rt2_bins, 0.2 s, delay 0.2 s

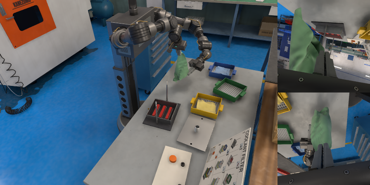R 453 -96 346, 0 42 -91, -100 -1 0, 2. L 512 -37 156, -33 -88 -34, 94 -35 0, 2. Base. Camera 874 -1262 1041, -43 63 -64, 86 50 -9

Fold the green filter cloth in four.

0 125 127 125 125 127 128 255 121 143 136 148 119 137 253 128 128 128
